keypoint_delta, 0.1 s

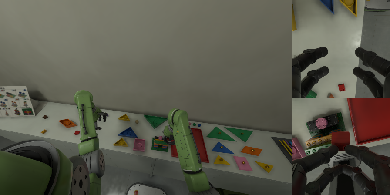R 147 646 271, -1 100 0, 93 1 -38, 9, tips 19 -12 145, 18 14 146, -18 6 146, -18 -3 146. L -320 603 362, 0 100 1, -18 1 -98, 42, tips 19 29 146, 18 -29 146, -18 -29 146, -18 29 147. Base. Camera 820, 0 70 72, 100 0 0

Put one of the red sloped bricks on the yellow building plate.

R499500500509500497492500504t500524486i500465479m500465476r500535475 L499500500501501505500501496t500500500i500500500m500500500r500500500 B501492500
